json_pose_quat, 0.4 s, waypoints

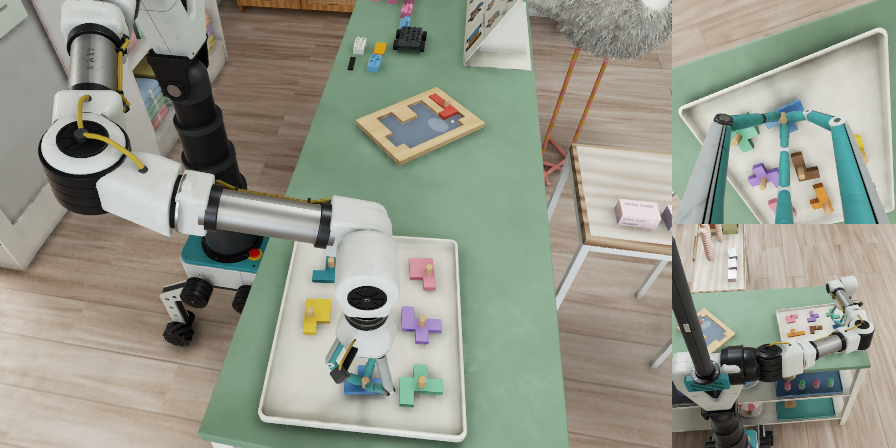R 521 -608 857, 0 0 -100, -70 72 0, 7, tips 0 -12 198, 8 5 198, -7 5 198. Base. Camera 573 -977 1660, -15 65 -75, 98 19 -3
{"arm": {"position": [0.521, -0.608, 0.857], "rotation": [0.000, 0.376, -0.927, 0.001], "gripper": 0.007, "thumb": [0.000, -0.012, 0.198], "index": [0.008, 0.005, 0.198], "middle": [-0.007, 0.005, 0.198]}, "base": [0.000, 0.000, 0.000]}

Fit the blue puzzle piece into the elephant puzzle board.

{"arm": {"position": [0.520, -0.609, 0.897], "gripper": 0.016, "thumb": [0.000, 0.006, 0.191], "index": [-0.016, -0.009, 0.186], "middle": [0.016, -0.009, 0.186]}}
